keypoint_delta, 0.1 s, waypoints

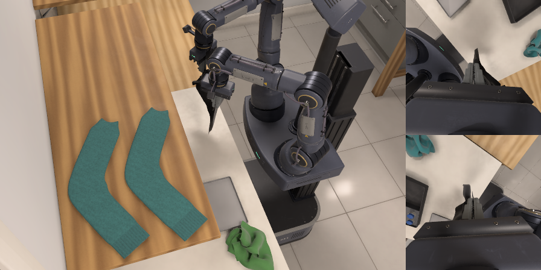R 36 1191 1151, 0 100 0, 63 0 78, 3. L 86 1194 974, 0 100 0, -92 0 39, 3. Base. Camera 1466, 3 82 57, 100 -3 0

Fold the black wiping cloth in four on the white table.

R510485488504501504498501497 L514485488496501502504500498 B500500500
